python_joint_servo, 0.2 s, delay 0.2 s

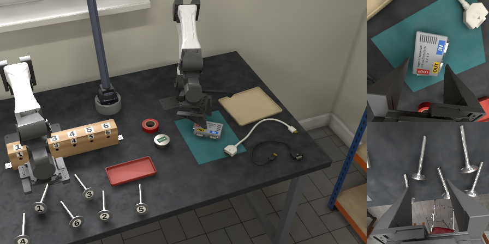R joints 1 23 77 79 91 0, 396 -296 121, 2 -2 -100, -3 100 -2, 75. L joints 17 -25 140 60 98 -110, 264 305 60, 13 11 -99, 80 -60 4, 75. Camera 1369 -279 1178, -68 30 -67, 38 93 3
right.servo_j([0.023, 0.405, 1.335, 1.383, 1.589, -0.004])
right.gripper.move(0.075)
left.servo_j([0.296, -0.429, 2.441, 1.040, 1.711, -1.928])
left.gripper.move(0.075)

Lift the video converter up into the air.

left.servo_j([0.265, -0.347, 2.494, 0.942, 1.707, -1.931])
